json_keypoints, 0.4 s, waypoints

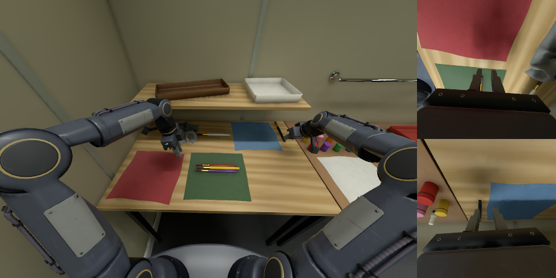R 588 -416 77, 57 3 -82, -8 100 -1, 30. L 480 132 87, 0 -17 -99, 100 -2 0, 21. Base. Head 0 42. Camera 56 -1 549, 74 0 -67, 0 -100 0
{"right": {"points": [519.2, -420.5, 175.1, 589.6, -441.3, 76.9, 585.7, -391.6, 76.2]}, "left": {"points": [479.9, 152.4, 205.2, 500.0, 131.4, 87.0, 459.1, 132.2, 87.0]}, "base": [0.0, 0.0, 0.000], "head": [-0.001, 0.735]}

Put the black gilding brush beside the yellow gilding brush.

{"right": {"points": [583.2, -434.9, 135.1, 666.3, -465.3, 50.3, 669.5, -415.5, 50.3]}, "head": [-0.001, 0.736]}
